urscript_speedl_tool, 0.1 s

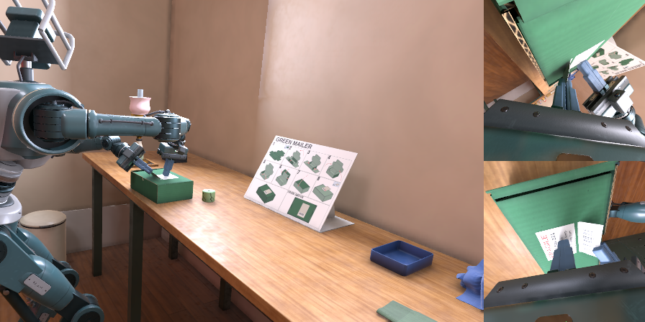R -280 353 1441, -26 96 9, -73 -14 -67, 0. L -345 343 1417, 84 43 -33, 54 -72 44, 0. Base. Camera 1226, 2 19 98, 100 -8 0

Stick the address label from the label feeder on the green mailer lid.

speedl(in_tool([0.004, -0.002, 0.019, 0.00, 0.00, 0.00]), a=5) # right
rq_move(255) # right
speedl(in_tool([0.000, 0.000, 0.000, 0.00, 0.00, 0.00]), a=5) # left
rq_move(255) # left
set_base([0.000, 0.000, 0.00])
